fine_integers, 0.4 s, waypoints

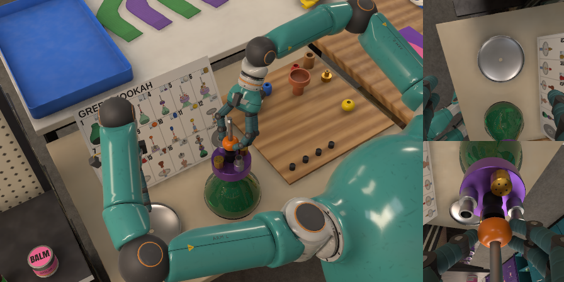R 417 143 258, -11 51 -85, -98 -20 1, 34, tips 0 -26 145, 12 26 146, -12 24 146. L 453 404 274, 1 0 -100, 93 -36 0, 126, tips 0 75 145, 12 -74 147, -12 -74 147. Base. Camera -228 661 1231, 53 -37 -76, -63 -78 -5
41651,14325,25839,-21191,17351,6007,3402,0,-2571,14524,1152,2635,14627,-1151,2447,14643,45282,40432,27352,25871,17791,96,12610,0,7514,14544,1152,-7403,14656,-1151,-7404,14655,0,0,0

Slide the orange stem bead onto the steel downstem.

41672,14338,25430,-21184,17352,6001,2046,0,-2473,14525,1151,2590,14629,-1151,2404,14647,45272,40433,27352,25872,17791,95,12610,0,7514,14544,1152,-7403,14656,-1152,-7404,14655,-2,8,0
